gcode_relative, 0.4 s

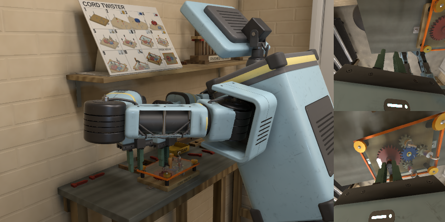R 424 84 77, 0 0 -100, -3 -100 0, 15. L 387 278 126, 0 0 -100, -30 -96 0, 23. Base. Camera -363 1039 540, 61 -76 -21, -78 -63 -1

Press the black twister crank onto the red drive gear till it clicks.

T1 G91 G1 X1.3 Y-3.7 Z-0.1 A0.0 B0.0 C0.0 S0.2
